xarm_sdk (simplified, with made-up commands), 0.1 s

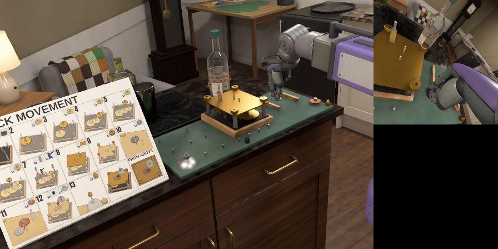R 659 162 99, -1 0 -100, 100 -5 -1, 3, tips 15 38 121, 23 56 122, 6 56 123, -8 29 65, -18 31 58. Base. Camera -411 626 599, 88 -13 -45, -21 -97 -12
arm.set_servo_cartesian([659.1, 162.1, 98.8, -179.1, 0.1, 86.9])
arm.set_gripper_position(30)
arm.move_thumb(14.7, 38.0, 121.3)
arm.move_index(23.3, 56.4, 121.5)
arm.move_middle(5.9, 56.1, 123.1)
arm.move_ring(-8.3, 29.1, 65.0)
arm.move_little(-17.5, 31.1, 57.6)
base.move(0.0, 0.0, 0.0)

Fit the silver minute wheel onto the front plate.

arm.set_servo_cartesian([662.4, 178.9, 125.0, -179.1, 0.7, 81.9])
arm.set_gripper_position(0)
arm.move_thumb(15.7, 44.3, 119.1)
arm.move_index(22.6, 53.2, 121.0)
arm.move_middle(5.8, 53.7, 122.2)
arm.move_ring(-8.2, 29.3, 63.7)
arm.move_little(-16.8, 31.2, 58.4)
